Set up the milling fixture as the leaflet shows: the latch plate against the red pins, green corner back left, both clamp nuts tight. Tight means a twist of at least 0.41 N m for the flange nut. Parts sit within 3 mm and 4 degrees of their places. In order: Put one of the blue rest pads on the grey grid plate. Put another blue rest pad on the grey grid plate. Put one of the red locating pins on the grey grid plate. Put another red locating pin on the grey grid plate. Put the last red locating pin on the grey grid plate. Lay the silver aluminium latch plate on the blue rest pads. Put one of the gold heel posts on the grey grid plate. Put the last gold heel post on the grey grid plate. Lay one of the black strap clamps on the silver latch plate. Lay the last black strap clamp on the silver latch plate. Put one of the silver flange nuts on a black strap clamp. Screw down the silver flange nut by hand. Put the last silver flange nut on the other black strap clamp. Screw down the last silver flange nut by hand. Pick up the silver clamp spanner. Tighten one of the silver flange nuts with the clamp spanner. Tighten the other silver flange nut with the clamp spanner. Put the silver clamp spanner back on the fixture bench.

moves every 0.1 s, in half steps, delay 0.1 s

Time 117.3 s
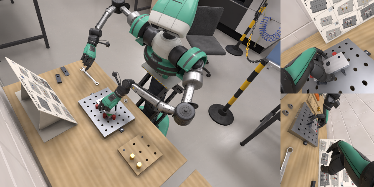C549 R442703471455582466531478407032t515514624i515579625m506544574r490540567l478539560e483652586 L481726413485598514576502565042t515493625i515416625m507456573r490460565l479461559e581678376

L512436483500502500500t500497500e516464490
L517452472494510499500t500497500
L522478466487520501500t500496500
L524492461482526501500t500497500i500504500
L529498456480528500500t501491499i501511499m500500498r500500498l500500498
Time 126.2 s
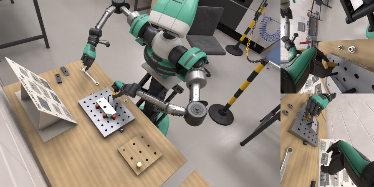C549 R442703471454582466531478407032t515514624i515579625m506544574r490540567l478539560e483652586 L492723435443582498506502400010t515471624i516437626m507455562r490457556l478458551e591671372

L501504498505500504500
L501506498
L501506498502500501500
L500510500
L500512500
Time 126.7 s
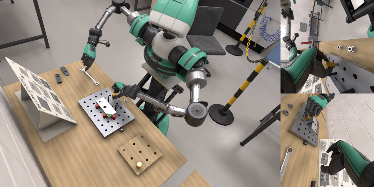C549 R442703471454582466531478407032t515514624i515579625m506544574r490540567l478539560e483652586 L492725435442581500505504400010t515471624i516437626m507455562r490457556l478458551e593672373

hold
hold
hold
L500506500
L500512500
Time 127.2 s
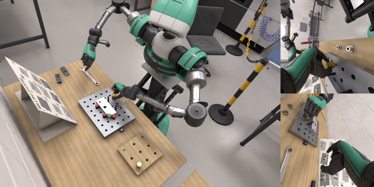C549 R442703471454582466531478407032t515514624i515579625m506544574r490540567l478539560e483652586 L492727435442581500506504400010t515471624i516437626m507455562r490457556l478458551e592674373

L500516500
L500514500
L502510501
hold
hold
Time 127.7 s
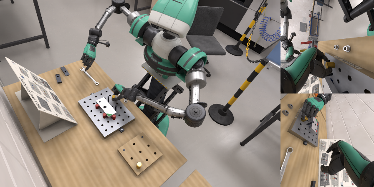C549 R442703471454582466531478407032t515514624i515579625m506544574r490540567l478539560e483652586 L492730435442581500505504400010t515471624i516437626m507455562r490457556l478458551e592675373

hold
L500500500t501494499i501507498
Lt501500500i500501500
L500498500t500501500i500499500
L500494500t500501500i500498500
L500474500t500502500i500498500
L501452498t500503500i500497500
L505436489t500508500i500492500m500501504r500502504l500501503e511470494
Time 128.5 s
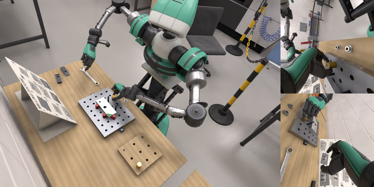C549 R442703471455582466531478407032t515514624i515579625m506544574r490540567l478539560e483652586 L492725434442581500506504400014t515474625i516434626m507455562r490457556l478458551e593673373

L511434474500498500500t500509500i500490500m500502507e525468494
L521452448500488500500t500506500m499501508r500502507l501502506e548474495
L529476425500478500500m499501507l500501504e569480498
L536494411500472500500i499500499m500500505r500500503l500500503
L537500407501472498500m500500503r500500502l500500502
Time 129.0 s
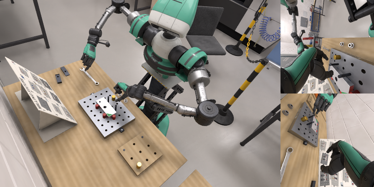C549 R442703471455582466531478407032t515514624i515579625m506544574r490540567l478539560e483652586 L497714421442581494517504402026t515482625i516424626m506457572r490459563l478460557e603667372

L536504405501474498500r500500502
L536504405498474499500r500500502
L536506405498474499500r500500502l501500501
L536504405499474497500
L536504405499474497500
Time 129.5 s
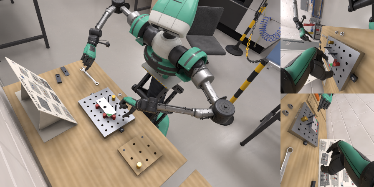C549 R442703471455582466531478407032t515514624i515579625m506544574r490540567l478539560e483652586 L508716395446582480540504409026t515482625i515425625m506457574r490459566l479461559e622666375

L536504405500474500500l500500501
L537504403500472500500
L536504405499472497500
L536504405499474497500
L536504405498474499500
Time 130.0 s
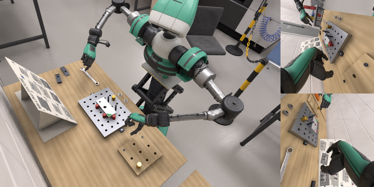C549 R442703471454582466531478407032t515514624i515579625m506544574r490540567l478539560e483652586 L518717369454582467562503421026t515482625i515425625m506457574r490459566l479461560e634663380

L536504405498474499500
L536504405498474499500
L536506405500472500500
L535506408500472500500
L528510423499478497500
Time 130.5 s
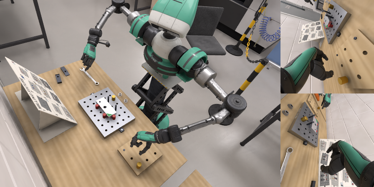C549 R442703471454582466531478407032t515514624i515579625m506544574r490540567l478539560e483652586 L529718343463582457579503439026t515482625i515425625m506457574r490459566l479461560e638662382

L523516440499484497500
L514526465498490499500
L507532484
L502524496
hold
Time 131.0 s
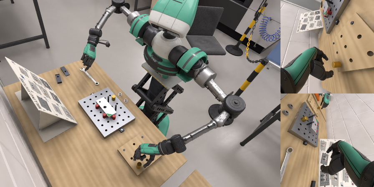C549 R442703471454582466531478407032t515514624i515579625m506544574r490540567l478539560e483652586 L533724331469583453585502447026t515482625i515425625m506457574r490459566l479461560e637663382

hold
hold
hold
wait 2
L500512500t500494500i500504500
L500524500
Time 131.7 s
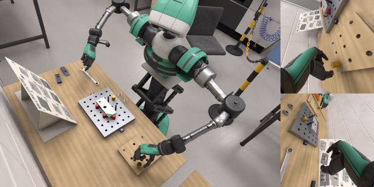C549 R442703471454582466531478407032t515514624i515579625m506544574r490540567l478539560e483652586 L533726331469582452585502448025t515481625i515426625m506457574r490459566l479461560e636664381

L500528500t500494500i500504500
L500526500t500495500i500504500
L500516500t500495500i500504500
Lt500495500i500504500
Lt500495500i500505500
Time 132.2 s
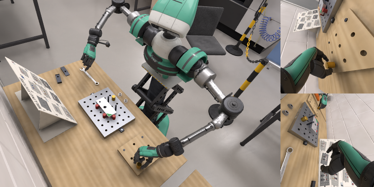C549 R442703471454582466531478407032t515514624i515579625m506544574r490540567l478539560e483652586 L533731331469582453585502447013t515472625i515432625m506457574r490459566l479461560e635665381

Lt500495500
Lt500500499i500505500
Lt500497499i500502499
Lt501492498i501506498m500500499r500500498l500500499
Lt501487497i501509497m500500497r500500497l500500497
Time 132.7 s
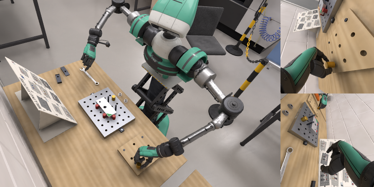C549 R442703471454582466531478407032t515514624i515579625m506544574r490540567l478539560e483652586 L533731331469582453585502447010t515470624i515435625m506457574r490459566l479461560e635665381

Li501510497l501500497
Lm500500497r500500497
Lm500500497r500500497l501499498
Lm500500497l500500498
L500496500m500500497r500500497l500500498
L500486500m500500497l500500498
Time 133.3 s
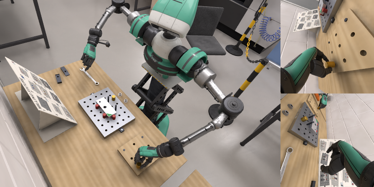C549 R442703471454582466531478407032t515514624i515579625m506544574r490540567l478539560e483652586 L533731331469582453585502447008t515469624i515435625m506456568r490460561l479460555e635665381

L499474502m500500497r500500497l500499498
L499466502
L499462506500502500500m500499497r500499498l500499498
L492468533500508500500
L483478562500514500500
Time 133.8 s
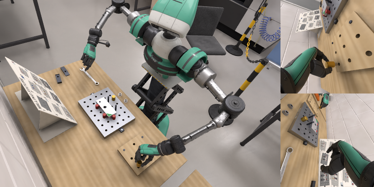C549 R442703471454582466531478407032t515514624i515579625m506544574r490540567l478539560e483652586 L533724332469582453585502447008t515469624i515435625m506456564r490459558l479459553e637664382

L475486581500522500500m500499499r499499499l500499499
L472490592500526500500
L472494597502526501500
L472494597502526501500r500499499
L470492596500526500500
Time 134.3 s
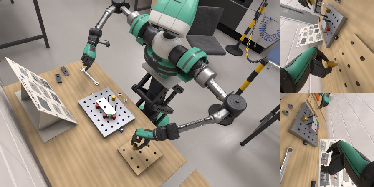C549 R442703471454582466531478407032t515514624i515579625m506544574r490540567l478539560e483652586 L526721353460582459573502432009t515469624i515435625m506455562r490458556l478458551e638663382

L470492596500526500500
L470494596500526500500
L472494597502526501500
L472492597502526501500
L470492596500524500500e462506483
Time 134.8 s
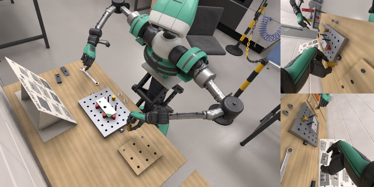C549 R442703471454582466531478407032t515514624i515579625m506544574r490540567l478539560e483652586 L518719379452582470555502416009t515469624i515435625m506455562r490457556l478458551e634665380

L470492596500524500500
L471492594500526500500
L471496594502528501500
L472496591502526501500
L476500577500522500500
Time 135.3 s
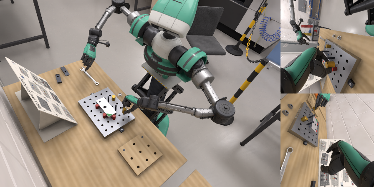C549 R442703471454582466531478407032t515514624i515579625m506544574r490540567l478539560e483652586 L509718406446582482534502406009t516469624i515435625m506455562r490457556l478458551e622668375

L482508560500516500500
L490522537
L497530516
L500522504
Lt500489497
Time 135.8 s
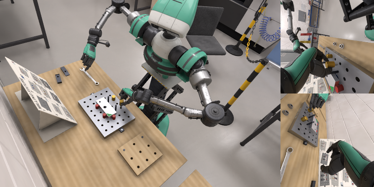C549 R442703471454582466531478407032t515514624i515579625m506544574r490540567l478539560e483652586 L505723420444582489522502403009t516469624i515435625m506455562r490457556l478458551e613673374

hold
hold
hold
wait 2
L501502498503500499500
L500506496504500500500
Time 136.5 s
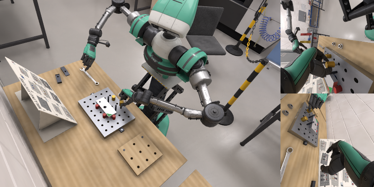C549 R442703471454582466531478407032t515514624i515579625m506544574r490540567l478539560e483652586 L505723419444582489522502403009t515469624i515435625m506455562r490457556l478458551e613673374

L500508496
L501506498
L500508500
L500510500
L500508500
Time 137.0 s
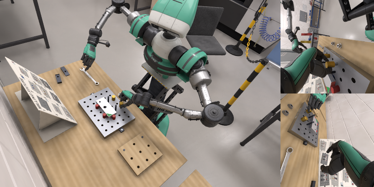C549 R442703471454582466531478407032t515514624i515579625m506544574r490540567l478539560e483652586 L505726419444583491522504403009t515469624i515435625m506455562r490457556l478458551e613674374

hold
hold
hold
L502504501t499489497
L502512501
L500516500e496500500
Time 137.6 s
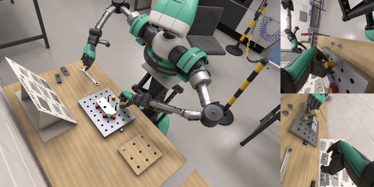C549 R442703471454582466531478407032t515514624i515579625m506544574r490540567l478539560e483652586 L505728419444583491523504403009t515469624i515435625m506455562r490457556l478458551e613675374

L500514500e494498499
L500508500
hold
hold
hold
R484508502503514499500 L500500500t500492497i501508498
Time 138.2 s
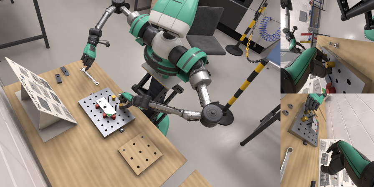C549 R442703471454582466531478407032t515514624i515579625m506544574r490540567l478539560e483652586 L505730419444583491522504403009t515469624i515435625m506455562r490457556l478458551e613674374

R467516500504528495500 L500500500501502498500t500497499i501503499
R459518499502534495500 L500498500t500501500i500499500
R456518500502536495500 L500494500500500500500t500501500i500499500
R458518501502538495500 L500472500t500502500i500498500
R455518502504538495500 L502452496500498500500t500502500i500498500
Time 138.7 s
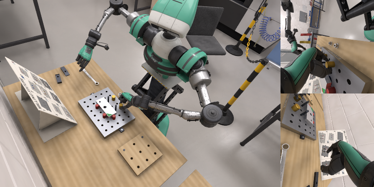C549 R433708472451585481504480402032t515514624i515579625m506544574r490540567l478539560e478656583 L505729419445583491522504403012t515471624i515433625m506455562r490457556l478458551e613674374

R455518502504538495500 L511452481502494501500t500507500i500494500m500501502r500501501l500501501
R456518500504536495500 L519464463502486501500t500513500i500489500m500501505r500503503l500500503
R456518500504536495500 L526474446504476502500t500513500i500489500m500501506r500502506l500501504
R456518500504538495500 L530478439507468503500i500494500m500500506l501502506
R456518500504538495500 L533478432506464505500m500500506r500500503
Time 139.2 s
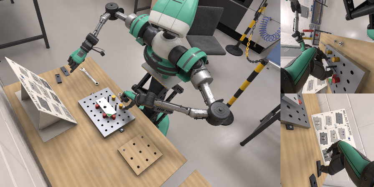C549 R422713472452588498474484405032t515514624i515579625m506544574r490540567l478539560e473663577 L508719411445583486532506405028t515482624i515423625m506456567r490460559l478458554e621670375

R455518502504536495500 L534478425506464505500m500501505r500500502l500501502
R455520502504536495500 L535478422507464503500r500500502l500500502
R455520502504536495500 L535476422507462503500m500500502r500500502
R456520500504536495500 L537476422507462503500r500500502
R456520500504536495500 L537478422505464504500r500500502
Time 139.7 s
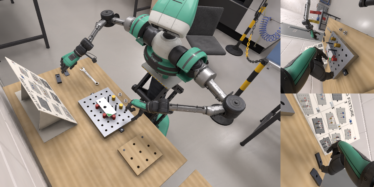C549 R409719474460590518440490421032t515514624i515579625m506544574r490540567l478539560e465674565 L519712389449582473564514425032t515486624i515421625m506457574r490460564l478460559e641661384

R458520501504538495500 L535478422505464504500r500500502l501501501
R461518500504538495500e482520448 L534478423507464503500
R465516500504536495500 L532478429507466503500
R467516500504534495500 L527482440505472504500
R469522501503526497500 L517490466502484501500e513502510
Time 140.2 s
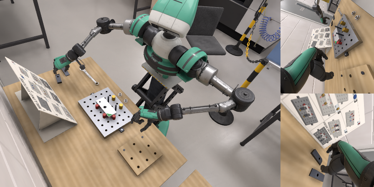C549 R399724474474591533416496446032t515514624i515579625m506544574r490540567l478539560e461680551 L529707369457582462584521450032t515486624i515421625m506456574r490460566l479461560e650656391

R469526501501518498500 L506496487500494500500
R477534503
R488538501
R497524501
R500508500502500501500
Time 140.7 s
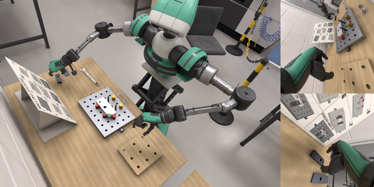C549 R393731475479591536410498455032t515514624i515579625m506544574r490540567l478539560e460683546 L530706365458582461586522454032t515486624i515421625m506456574r490460566l479461560e650657392

hold
R502500501500500500500
hold
hold
R500498500
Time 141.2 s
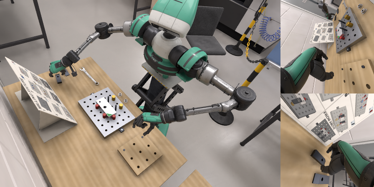C549 R393732475479591537410498456032t515514624i515579625m506544574r490540567l478539560e460683546 L530706366458582461586522454032t515486624i515421625m506456574r490460566l479461560e650657392

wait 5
R501500498
hold
hold
R500498500
hold
R500500500t500503500i500497500
R500514500t500505500i500495500
R500526500
